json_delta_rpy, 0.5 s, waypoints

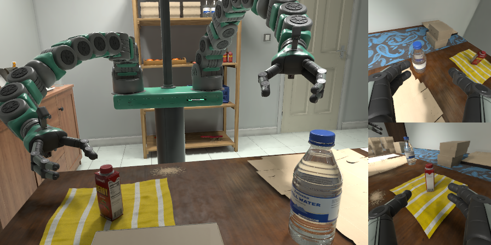R 918 -212 89, 61 74 -29, 77 -63 0, 73, tips 0 -45 146, 12 45 147, -12 45 147. L 934 255 229, 78 -38 -50, -44 -90 0, 76, tips 0 47 145, 12 -46 147, -12 -46 147. Camera 1454 5 316, -96 5 -27, 6 100 -3

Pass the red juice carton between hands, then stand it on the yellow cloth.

{"done": true}
